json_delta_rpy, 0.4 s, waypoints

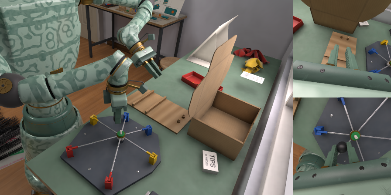R 504 -10 95, 0 0 -100, 76 -65 0, 26. L 500 249 161, 82 0 -57, 1 -100 1, 20. Base. Camera 863 -413 596, -42 68 -60, 81 58 9

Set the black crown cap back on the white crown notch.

{"right": {"position": {"x": 34.0, "y": -19.2, "z": 0.1}, "rotation": {"roll": 0.0, "pitch": -0.1, "yaw": 15.9}, "grip": 0.00}, "left": {"position": {"x": -0.1, "y": 0.0, "z": -0.2}}, "base": {"forward": -0.1, "left": 0.2, "turn_left": 0.0}}
